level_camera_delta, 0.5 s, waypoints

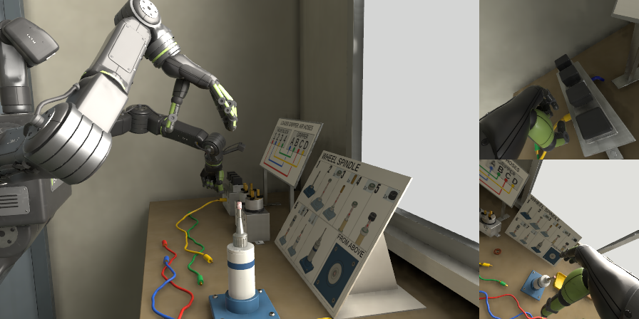R -80 50 787, 0 100 0, 98 0 20, 96, tips 15 -12 123, 21 106 124, 4 106 125, -13 107 122, -28 104 102. L -86 351 1457, 11 99 -4, 29 -7 -95, 13, tips 17 -27 107, 17 -67 108, 6 -44 73, -10 -41 64, -22 -40 58. Base. Camera 418, 0 15 99, 100 3 0

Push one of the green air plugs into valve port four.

R501500500500500500500 L468494489505459500500t499500500i500500500m500500500r500500501l501500501 B500500499
